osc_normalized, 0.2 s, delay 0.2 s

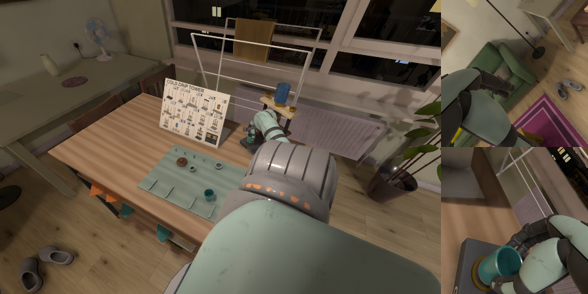R 198 -756 76, 3 0 -100, 49 -87 1, 34, tips 13 15 104, 20 61 105, 5 62 105. L 461 318 527, 0 0 -100, -100 0 0, 81, tips 13 10 103, 18 -89 104, 3 -90 105. Base. Head -63 46. Camera 30 -73 698, 31 -62 -72, -89 -46 0

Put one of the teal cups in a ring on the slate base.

[-0.006, -0.002, -0.017, 0.000, 0.000, 0.000, 0.52, 0.000, 0.000, 0.000, 0.000, 0.000, 0.000, 0.000, 0.000, 0.000, 0.000, 0.000, 0.000, 0.000, 0.000, 0.000, -1.00, 0.000, 0.000, 0.000, 0.000, 0.000, 0.000, 0.000, 0.000, 0.000, 0.000, 0.000, 0.000, 0.000, 0.000]
